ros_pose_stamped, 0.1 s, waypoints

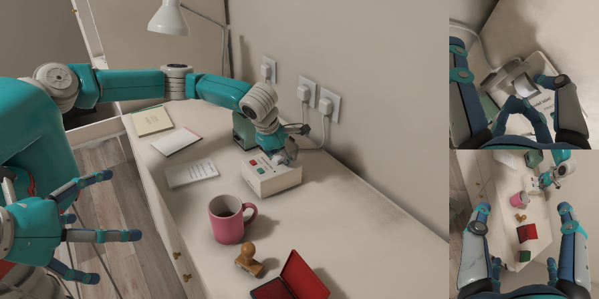R 377 -29 1050, 28 73 -63, 96 -18 22, 126, tips 0 -73 123, 72 0 123, 0 72 123, -72 0 123. L 533 473 829, 16 32 -93, 74 -66 -10, 43, tips 0 28 123, 98 0 107, 0 -28 124, 17 0 79. Camera 686 -277 1406, -31 75 -58, 94 32 -9
right_pose: {position: {x: 0.3775, y: -0.0288, z: 1.0501}, orientation: {x: -0.662, y: -0.612, z: -0.389, w: 0.190}}
right_gripper: {position: 0.1261}
right_thumb: {thumb_x: 0.0000, thumb_y: -0.0725, thumb_z: 0.1232}
right_index: {index_x: 0.0724, index_y: 0.0000, index_z: 0.1233}
right_middle: {middle_x: 0.0000, middle_y: 0.0724, middle_z: 0.1233}
right_ring: {ring_x: -0.0724, ring_y: 0.0000, ring_z: 0.1233}
left_pose: {position: {x: 0.5327, y: 0.4728, z: 0.8295}, orientation: {x: -0.901, y: -0.393, z: -0.139, w: 0.118}}
left_gripper: {position: 0.0428}
left_thumb: {thumb_x: 0.0000, thumb_y: 0.0285, thumb_z: 0.1229}
left_index: {index_x: 0.0978, index_y: 0.0000, index_z: 0.1067}
left_middle: {middle_x: 0.0000, middle_y: -0.0278, middle_z: 0.1235}
left_ring: {ring_x: 0.0172, ring_y: 0.0000, ring_z: 0.0793}

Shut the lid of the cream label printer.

right_pose: {position: {x: 0.3774, y: -0.0288, z: 1.0503}, orientation: {x: -0.662, y: -0.612, z: -0.389, w: 0.189}}
left_pose: {position: {x: 0.5325, y: 0.4791, z: 0.8534}, orientation: {x: -0.913, y: -0.368, z: -0.160, w: 0.069}}
left_gripper: {position: 0.0433}
left_thumb: {thumb_x: 0.0000, thumb_y: 0.0288, thumb_z: 0.1230}
left_index: {index_x: 0.0981, index_y: 0.0000, index_z: 0.1064}
left_middle: {middle_x: 0.0000, middle_y: -0.0281, middle_z: 0.1232}
left_ring: {ring_x: 0.0171, ring_y: 0.0000, ring_z: 0.0792}
